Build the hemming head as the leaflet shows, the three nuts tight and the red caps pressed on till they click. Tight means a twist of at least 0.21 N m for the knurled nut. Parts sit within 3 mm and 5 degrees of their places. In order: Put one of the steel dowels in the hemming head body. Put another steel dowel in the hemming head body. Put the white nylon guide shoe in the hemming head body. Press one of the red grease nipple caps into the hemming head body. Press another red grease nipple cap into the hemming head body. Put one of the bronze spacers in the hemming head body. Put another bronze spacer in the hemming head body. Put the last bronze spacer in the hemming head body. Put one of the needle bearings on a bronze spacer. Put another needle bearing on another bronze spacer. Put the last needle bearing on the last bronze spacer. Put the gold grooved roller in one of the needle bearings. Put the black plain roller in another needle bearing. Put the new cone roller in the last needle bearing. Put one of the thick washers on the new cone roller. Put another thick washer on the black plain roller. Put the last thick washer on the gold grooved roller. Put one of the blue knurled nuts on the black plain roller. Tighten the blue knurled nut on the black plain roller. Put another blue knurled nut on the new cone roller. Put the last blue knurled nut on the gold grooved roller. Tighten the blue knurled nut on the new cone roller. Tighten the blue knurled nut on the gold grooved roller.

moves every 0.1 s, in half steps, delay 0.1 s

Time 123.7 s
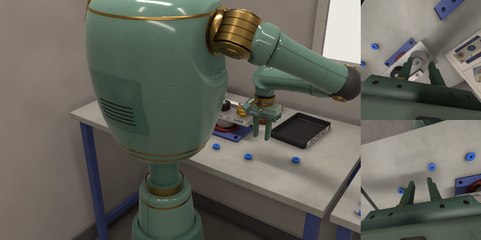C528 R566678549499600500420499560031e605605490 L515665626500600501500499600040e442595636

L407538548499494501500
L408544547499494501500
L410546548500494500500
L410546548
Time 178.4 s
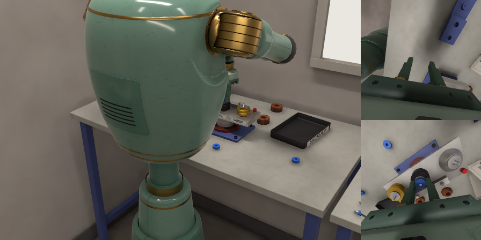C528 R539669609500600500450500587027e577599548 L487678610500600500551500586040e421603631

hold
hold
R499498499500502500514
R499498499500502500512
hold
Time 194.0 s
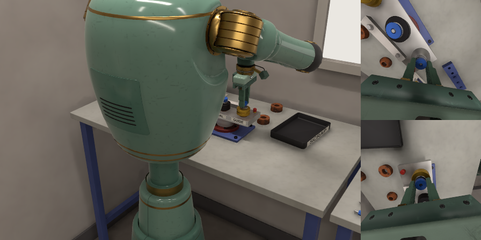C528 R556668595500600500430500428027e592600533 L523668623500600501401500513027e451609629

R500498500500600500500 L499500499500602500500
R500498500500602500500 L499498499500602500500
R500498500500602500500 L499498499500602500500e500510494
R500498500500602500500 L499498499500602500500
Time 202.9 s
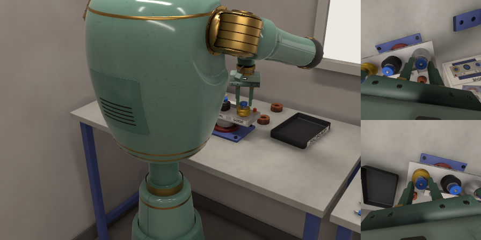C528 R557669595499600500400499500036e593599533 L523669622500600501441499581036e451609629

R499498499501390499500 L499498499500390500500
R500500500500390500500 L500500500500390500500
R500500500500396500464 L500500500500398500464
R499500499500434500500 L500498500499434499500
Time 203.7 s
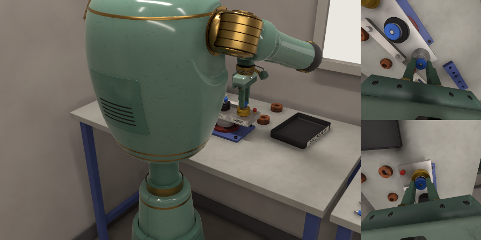C528 R556669595500600500430500429026e592600533 L523669623499600500401499514027e451609630

R500500500500610500500 L499498499500610500500
R500500500501610499500 L499498499500610500500e499510493
R500500500501612499500 L499498499500612500500
R500500500500612500500 L499498499500612500500
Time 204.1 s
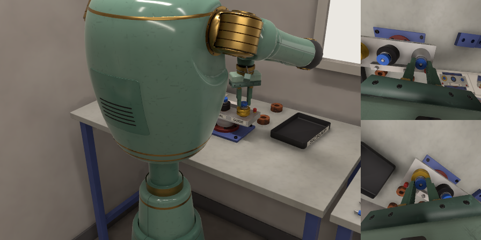C528 R556669595500600500400500504026e593598534 L523669623500600500444499583027e451610628

R500500500500610500500 L499498499500610500500
R501500499501610499500 L499498499500610500500
R501500499501610499500 L499498499500610500500
R501500499500612500500e501498499 L499498499500612500500
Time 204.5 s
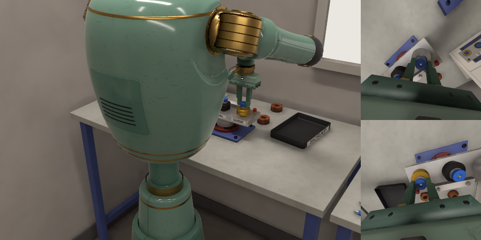C528 R556669595500600500436500577026e593596534 L523669623500600500524500597027e451611628

R501500499500604500500 L499498499500604500500
R501498499501564499500 L499498499500564500500
R501498499501522499500 L499498499500522500500
hold
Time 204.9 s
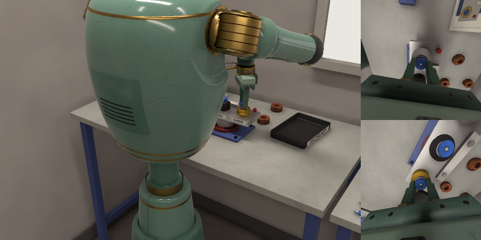C528 R556669595500600500490500600026e593596534 L523669623500600500574500567026e451611628

hold
R501498499500454500515 L499498499500454500515
R501498499500408500510 L499498499500408500510e500502500
R499500499500390500500 L501498499500392500500
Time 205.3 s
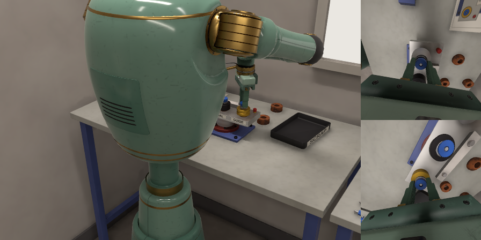C528 R557669595499600500468500595041e593597534 L522669622500600501557500582042e450611628

R499500499500388500500 L501500499500390500500
R500498500500390500500 L500500500500390500500
R500500500500390500500 L499498501500390500500
R499500499500390500500 L499498499500390500500
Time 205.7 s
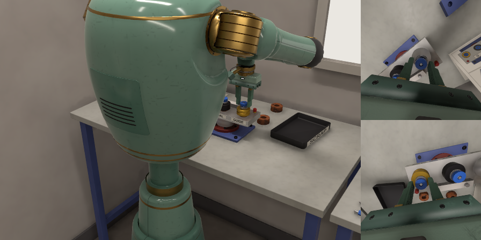C528 R557669595499600500408499540036e593599533 L523669623500600501478499598036e451610629

R499500499500390500500 L499500499499390499500
R500500500501390499500 L500500500499390499500e500500500
R500500500501390499500 L500498500500390500500
R500498500499392499500 L500498497500392500500
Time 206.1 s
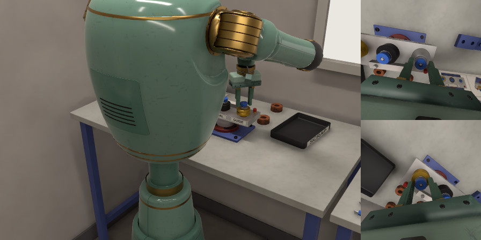C528 R556669595499600501409500459036e593601533 L523669623500600501413500549036e451609629

R500498500499398499464 L500498497500398500464
R499500499500434500500 L500500500500434500500
R500500500500482500500 L500500500499482499500
R499500499500540500500 L500500500500540500500
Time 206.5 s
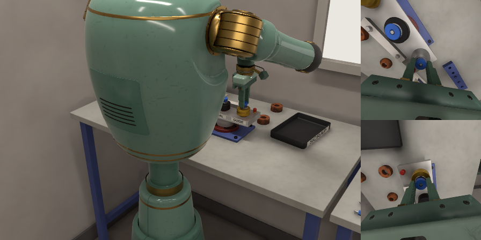C528 R556669595499600500447500415027e592601533 L523669622500600501400500492027e451608630

R499500499500588500500 L500500500500588500500
R500500500500608500500 L500500500500608500500e497510494
R500500500500610500500 L500500500500612500500
R500500500500610500500 L500500500500610500500
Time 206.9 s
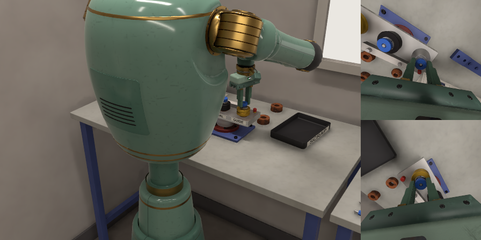C528 R556669595500600500411500454027e592600533 L522669622500600500410499544027e451609629

R500500500500612500500 L500500500500610500500
R500500500500610500500 L500500500500610500500
R500500500500610500500 L501500499500612500500
R501500499500612500500 L501500499500612500500
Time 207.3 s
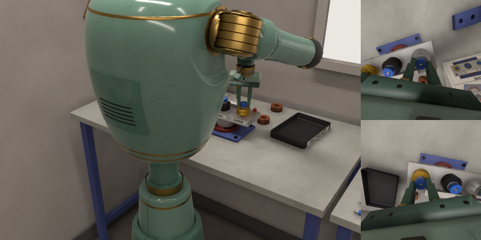C528 R556669595499600500410499544027e593598534 L522669622500600500482500598027e451610628

R501500499500612500500 L501500499500610500500e500510494
R501500499500610500500 L501500499500610500500
R501500499501602499500 L501500499500604500500
R501500499501564499500 L501500499500566500500
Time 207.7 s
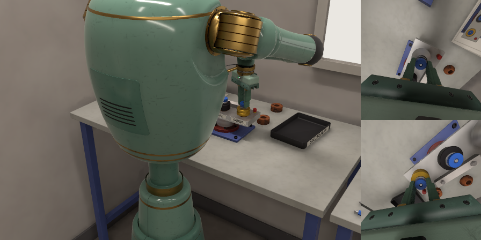C528 R556669595499600500472500596027e593596535 L522669623500600500561500580027e451612628

R501500499500524500500
hold
hold
R501500499500454500514 L500500497500454500514
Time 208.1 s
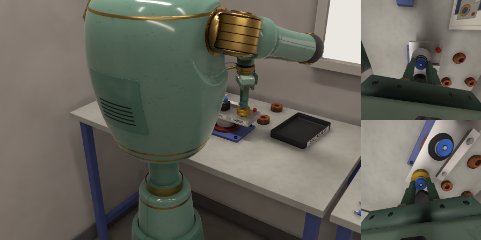C528 R556669595500600500491500600027e593595535 L522669623500600501575500566027e451612628

R501500499500408500509 L500500497500408500509
R500500500500390500500 L500500500500390500500
R497498500500390500500 L500498500500388500500
R499498499500390500500 L500498500500390500500e500500500
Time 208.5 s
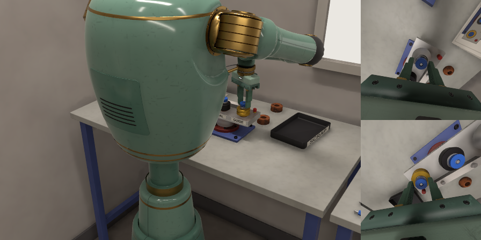C528 R557669595499600500432499574036e593597534 L523669622500600501520500598036e451610628

R500500500500390500500 L499500499500390500500
R500500500500390500500 L499500499500390500500
R499500499499390499500 L500498500500390500500
R499500499500390500500 L500498500500390500500
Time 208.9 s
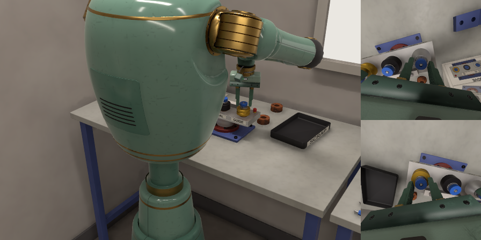C528 R557669595499600500400499500036e593599533 L523669622500600501441499581036e451610629

R500498500500390500500 L500498500500390500500
R501498499501390499500 L499500499500390500500
R499500499500398500464 L499500499499398499464e497502500
R499500499500434500500 L499498499499436499500
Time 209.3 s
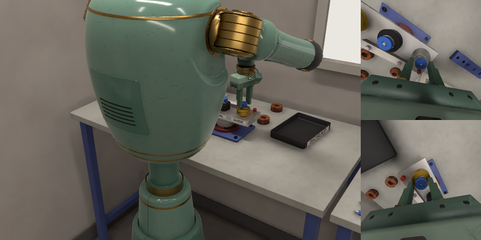C528 R557669595499600500432500426036e592601533 L523669622499600501401499511036e451609629

R500500500500482500500 L500498500500482500500
R500498500500542500500 L500500500500540500500
R499498499500588500500 L500500500500588500500
R499500499500606500500 L500500500500608500500
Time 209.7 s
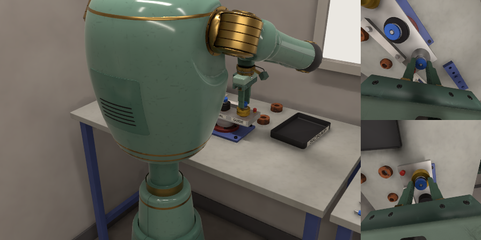C528 R557669595499600500429500429026e593600533 L523669622500600500401500514026e451609629

R500500500500610500500e500498500 L500500500501610499500
R500500500500610500500 L500500500501610499500
R500500500500612500500 L500500500500612500500
R500500500500612500500 L500500500500612500500
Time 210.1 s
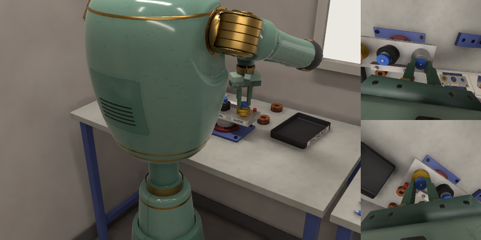C528 R556669595499600500400499504026e593599533 L523669622500600500444500583026e451610629

R500500500500610500500 L500500500500610500500e500510494
R500500500500610500500 L500500500500610500500
R503500500500610500500 L501500499500610500500
R503500500500612500500 L501500499500610500500
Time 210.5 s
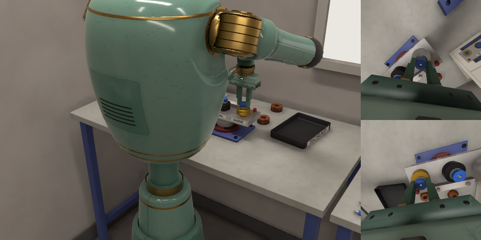C528 R556669595499600500436499577026e593597534 L523669623500600500524500597026e451611628

R503500500500604500500 L501500499500604500500
R503500500500564500500 L500500497500566500500
hold
R501500499500504500500
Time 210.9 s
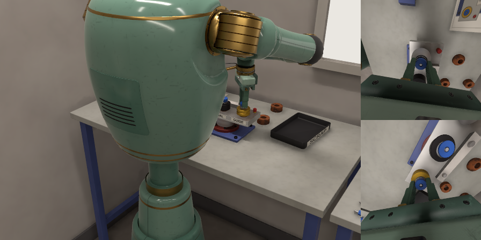C528 R556669595499600500489500599026e593596534 L523669623499600500574500567026e451612628

hold
hold
R501500499500454500514 L500498497500454500514
R501500499500406500510 L500498497500408500510
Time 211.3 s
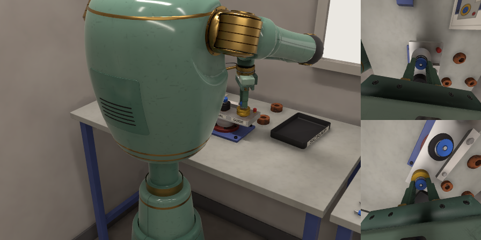C528 R556669595499600500487500599026e593596534 L523669623499600500572500569027e451611628

R501500499500390500500 L500500500500390500500e499500499
R500498500500390500500 L499500501500390500500
R500498500500390500500 L500500500500390500500
R499500499500390500500 L500498500500390500500
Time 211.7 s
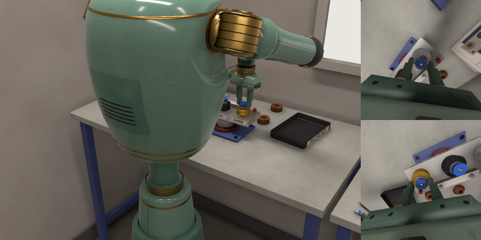C528 R557669595499600500419499558036e593598534 L523669622500600500499500600036e451611628

R499500499501390499500 L500498500500390500500
R500500500501390499500 L499500499500390500500
R500498500500390500500 L499500499500390500500
R499500499499390499500 L499498499500390500500e500500500
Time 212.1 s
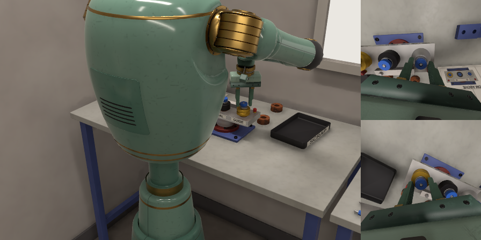C528 R557669595499600501402499479036e593600533 L523669622500600501425499567036e451609629

R499500499499390499500 L500498500500390500500
R499500499500398500464 L501500499500398500464
R500498500500434500500 L500500500500434500500
R500498500500482500500 L499498499499482499500
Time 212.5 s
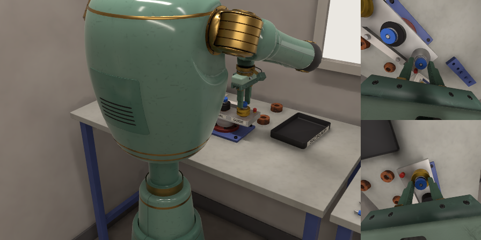C528 R556669595499600500444500417027e592601533 L523669622499600501400499496036e451609629

R499498499500542500500 L499498499499542499500
R499498499500588500500 L499500499500588500500
R500498500500606500500 L500500500500606500500
R500498500500610500500 L500500500500610500500
